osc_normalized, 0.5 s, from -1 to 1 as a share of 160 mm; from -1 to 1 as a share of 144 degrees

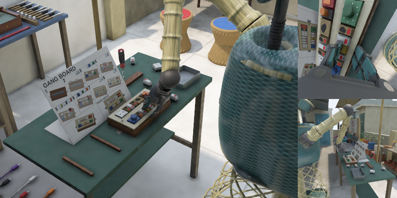R 538 -44 867, 44 -6 -90, -89 12 -44, 42. Base. Camera -111 1146 1905, 39 -71 -59, -88 -47 -2

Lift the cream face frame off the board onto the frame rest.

[0.025, 0.002, 0.000, 0.000, 0.000, 0.000, 0.26, 0.000, 0.000, 0.000]
